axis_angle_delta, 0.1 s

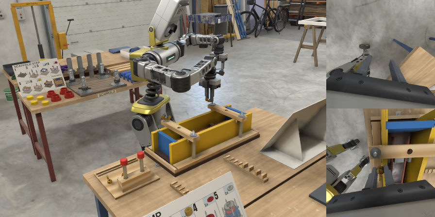R 364 -58 1003, 1 -2 -100, 96 -29 1, 19. L 269 400 1031, 0 0 -100, 99 -15 0, 50. Base. Camera 857 -1526 1604, -43 81 -39, 89 45 -5

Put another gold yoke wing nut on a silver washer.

right position: 0.8 3.4 -0.1; rotation: 0.12 -0.04 0.99 5.5; gripper: 0.0
left position: 0.0 0.0 0.0
base: 0.0 0.0 0.0
